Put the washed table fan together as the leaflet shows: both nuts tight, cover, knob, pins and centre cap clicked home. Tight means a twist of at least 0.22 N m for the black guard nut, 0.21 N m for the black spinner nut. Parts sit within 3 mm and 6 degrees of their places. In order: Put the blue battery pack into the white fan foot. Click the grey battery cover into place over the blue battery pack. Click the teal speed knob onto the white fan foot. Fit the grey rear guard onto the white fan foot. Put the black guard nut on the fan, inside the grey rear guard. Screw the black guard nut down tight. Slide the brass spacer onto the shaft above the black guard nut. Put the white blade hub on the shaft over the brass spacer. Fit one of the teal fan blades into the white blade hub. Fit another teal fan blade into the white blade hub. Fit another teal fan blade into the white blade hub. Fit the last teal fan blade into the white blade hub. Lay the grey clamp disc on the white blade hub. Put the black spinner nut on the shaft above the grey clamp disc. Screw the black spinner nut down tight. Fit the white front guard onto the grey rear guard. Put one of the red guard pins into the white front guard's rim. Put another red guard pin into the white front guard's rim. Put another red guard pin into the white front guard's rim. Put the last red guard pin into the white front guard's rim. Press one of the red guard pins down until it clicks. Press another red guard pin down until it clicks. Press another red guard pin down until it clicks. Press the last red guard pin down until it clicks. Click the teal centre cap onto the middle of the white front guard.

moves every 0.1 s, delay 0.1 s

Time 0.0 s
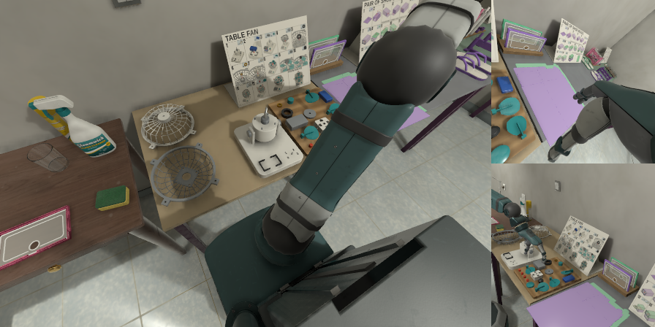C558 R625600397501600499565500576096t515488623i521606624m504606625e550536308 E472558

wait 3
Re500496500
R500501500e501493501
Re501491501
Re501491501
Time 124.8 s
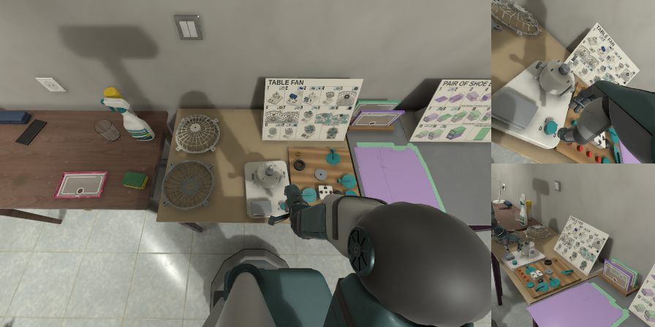C565 R540687297500600500513500599044t515517624i521576626m504577625e538548248 E590565

R499500500 B500500537
B500500549
R499500500 B500500558
B500500567
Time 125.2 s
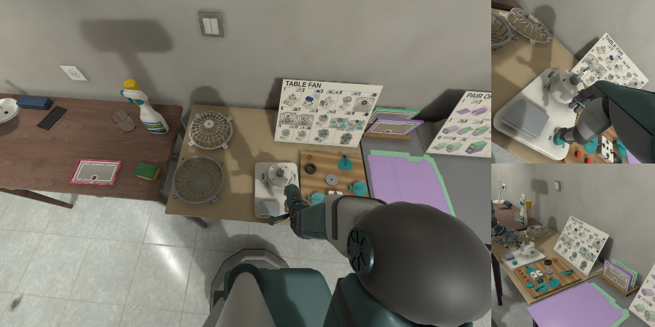C565 R540687297500600500513500599044t515517624i521576626m504577625e538548248 E590565

B500500573
B500500577
B500500578
B500500578
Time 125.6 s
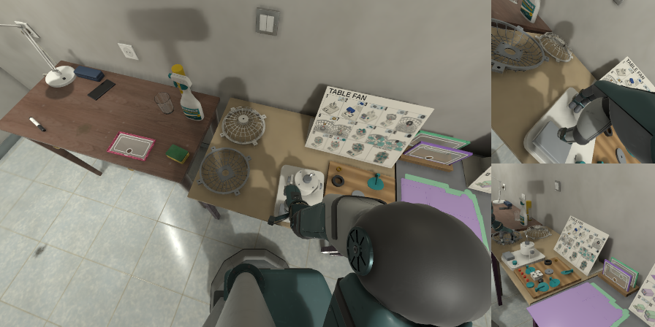C565 R540687297500600500513500599044t515517624i521576626m504577625e538548249 E590565

R499499500 B500500575
B500500571
B500500563
B500500554
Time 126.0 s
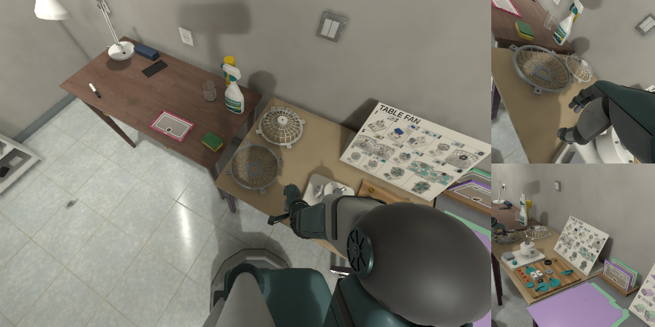C565 R540686297500600500513500599044t515517624i521576626m504577625e538548248 E590565

R501500499 B500500544
B500500533
B500500520
B500500508
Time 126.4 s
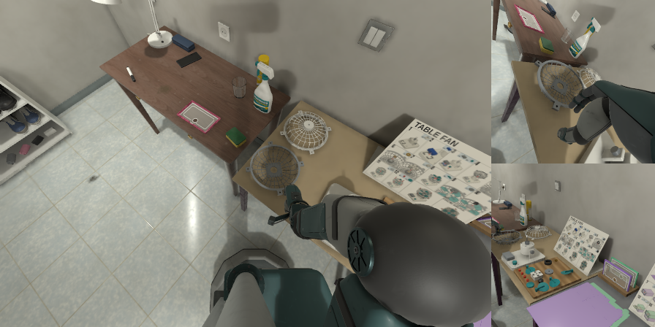C565 R540687297500600500513500599044t515517624i521576626m504577625e538548248 E590565

R501500500
hold
hold
hold
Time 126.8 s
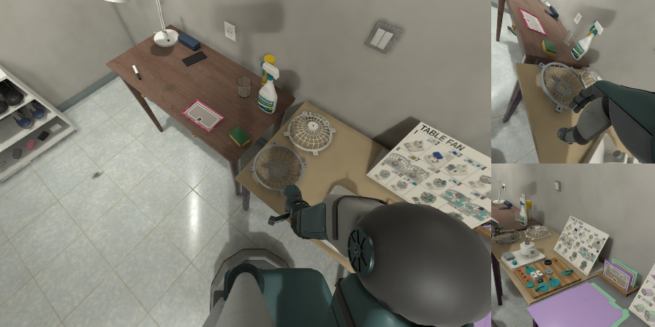C565 R540687297500600500513500599044t515517624i521576626m504577625e538548248 E590565

R500503503500498499500
R500508508500496498500
R500516517500494496500
R500522523500491494500
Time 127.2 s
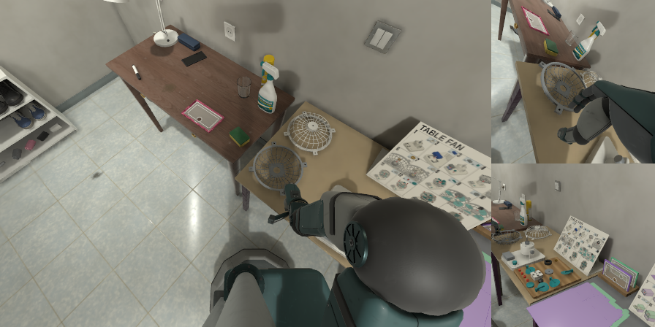C565 R541689299502600500509500600044t515517624i521576626m504577625e538550250 E590565

R499524526500489493500
R499523525500489493500
R499518519500492495500
R499511512500495497500
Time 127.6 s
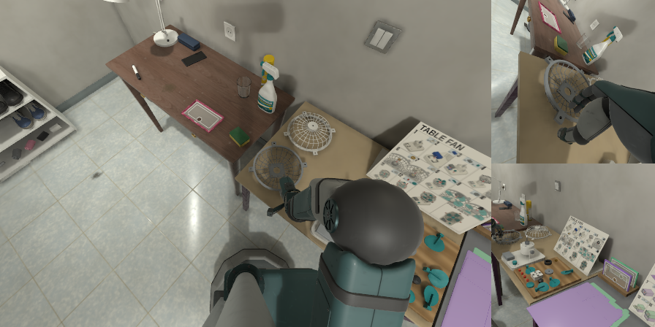C565 R541699310512599501494500600044t515517624i521576626m504577625e538560259 E590565

R499505505
hold
hold
hold
hold
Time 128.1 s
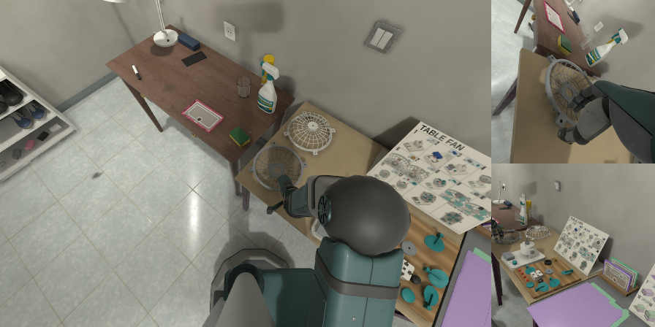C565 R541701312514599501492500600044t515517624i521576626m504577625e537563261 E590565

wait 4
R500506500
R499513500501500500500
R499516500
R500515500
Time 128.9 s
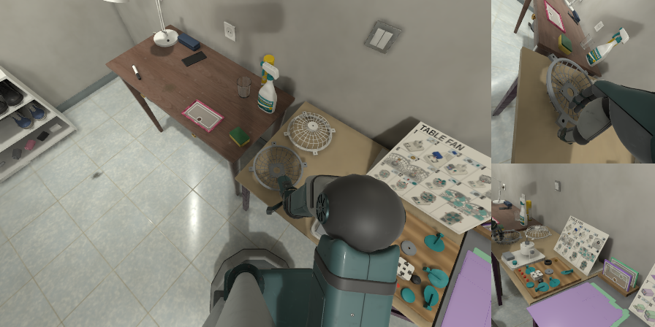C565 R540704312514599501492500600044t515517624i521576626m504577625e537565263 E590565

R500509500
hold
hold
hold
Rt500505500i500495500m500495500
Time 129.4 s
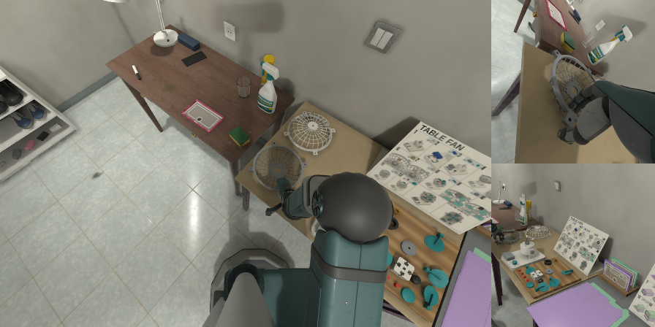C565 R540708312514599502492499600044t515517624i521576626m504577625e538569265 E590565

hold
Ri500495500m500495500
Rt500504500i500495500m500495500
Ri500495500m500495500
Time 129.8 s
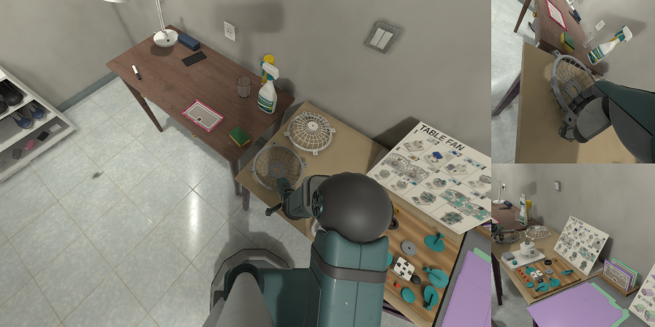C565 R540708312514599502492499600035t515522624i521571626m504571625e538569265 E590565

Rt500503500i500494500m500495500
Rt500503500i500494500m500495500
Rt500504500i500494500m500495500
Rt500499500i500499500m500495500
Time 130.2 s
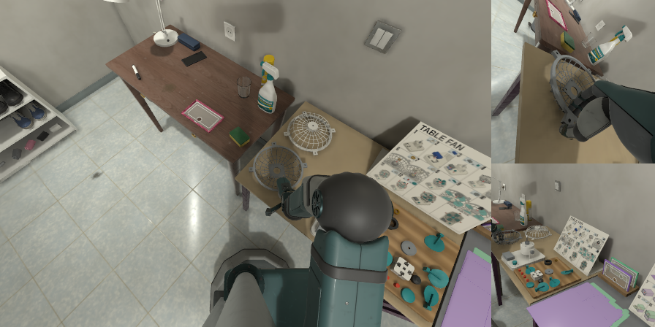C565 R540708312514599502492499600026t515524624i521565626m504565626e538569265 E590565

Rt501510498i500493498m500497499
Rt502523494i500486495m500494497
Rt503532488i499481492m500492495
Rt503531489m500491496
R500498500t503531488i499479492m500489496
R500497500t503530489
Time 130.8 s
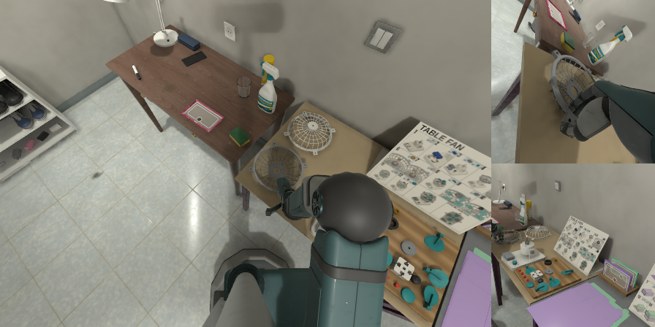C565 R540708312514599502492499600022t515527624i520563625m504564625e538569265 E590565

R500495500
R500492500
R500489500501500500500
R500485499502500500500
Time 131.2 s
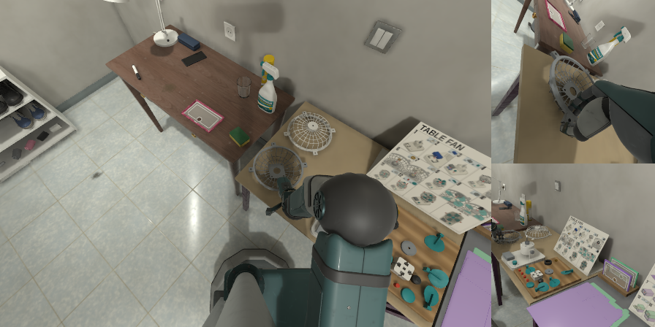C565 R540705312514599502492499600022t515527624i522563626m504564626e537567264 E590565

R500480499503500500500
R500478499503500500500
R500482499503500500500
R500489499
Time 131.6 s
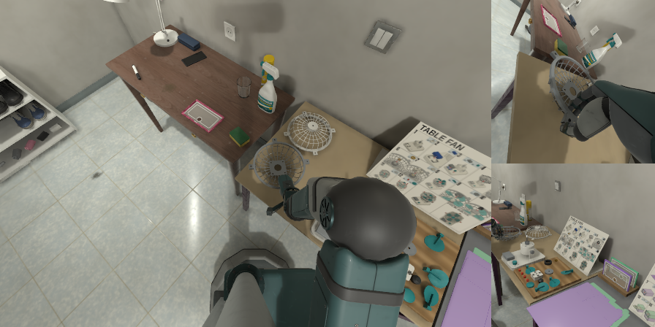C565 R540698312514599505492496600022t515527624i522563626m504564626e537561260 E590565

R500495500
hold
hold
R500500500501500500500
hold
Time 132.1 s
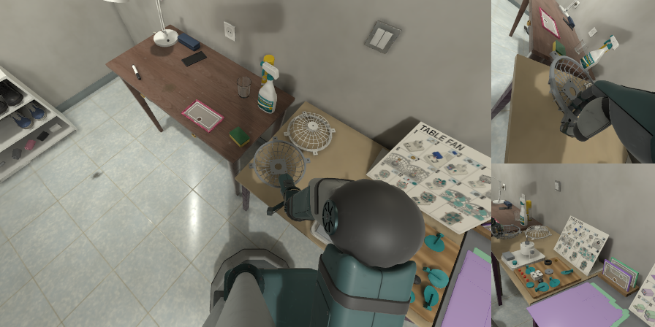C565 R540695312514599506492495600022t515527624i522563626m504564626e537559258 E590565

hold
hold
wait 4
R499494498
R499486495
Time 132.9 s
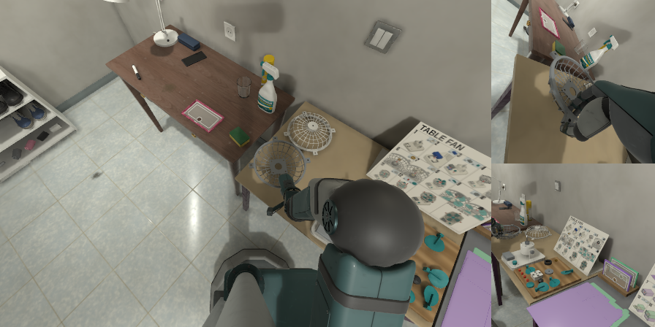C565 R540695312514599507492495600022t515527624i522563626m504564626e537559258 E590565

R500475492
R500465489
R500458486500501500500
R500455485
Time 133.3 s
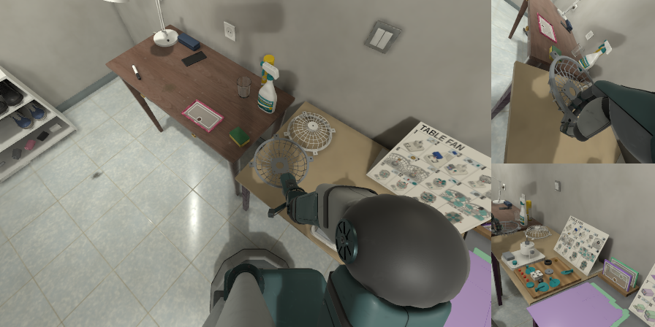C565 R540683308514599507492494600022t515527624i522563626m504564626e536550251 E590565

R500454485
R500455485500501501500
R500457486
R500461487
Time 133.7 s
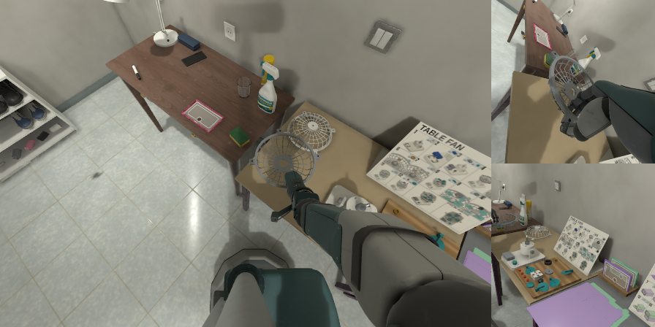C565 R540664302513599507493494600022t515527624i522563626m504564626e535536233 E590565

R500471491499500500500
R501482494
R501492498
hold
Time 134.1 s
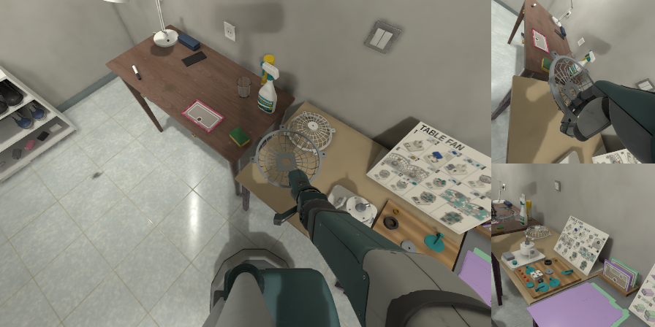C565 R540654298514599506494495600022t515527624i522563626m504564626e533529218 E590565

hold
hold
B500500494
B500500483
B500500469
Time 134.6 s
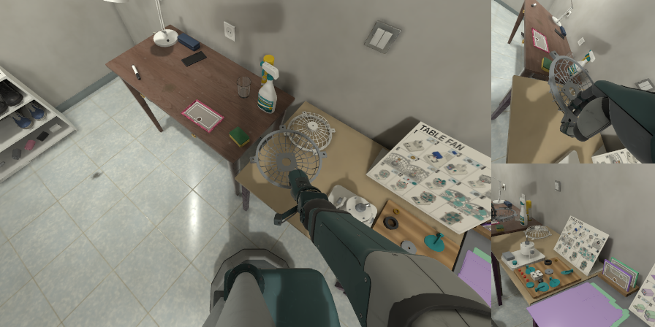C565 R540653298514599505494496600022t515527624i522563626m504565626e534529217 E590565

R501499499501501500500t504530489m501488495 B500500457
R501499499 B500500446
B500500437
R500500500500500500500 B500500430
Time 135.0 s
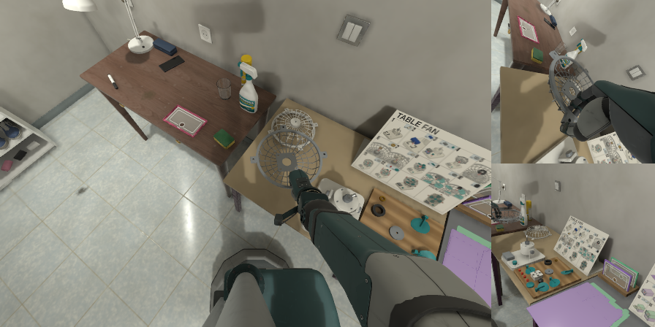C565 R541653298513599506494495600022t515527624i522563626m505565626e534529217 E590565

B500500425
B500500422
R501499499 B500500422
B500500424
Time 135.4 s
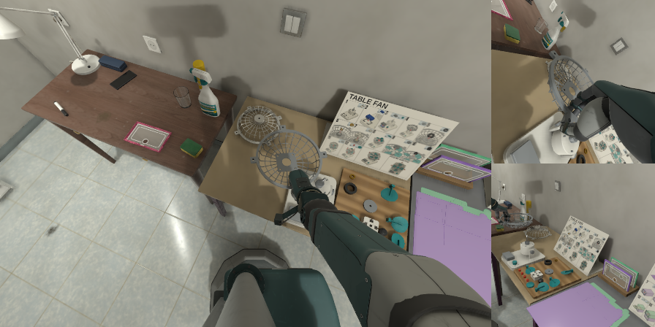C565 R541653298513599505494495600022t515527624i522563626m505564626e534529217 E590565

B500500427
R499500500 B500500433
B500500441
B500500452
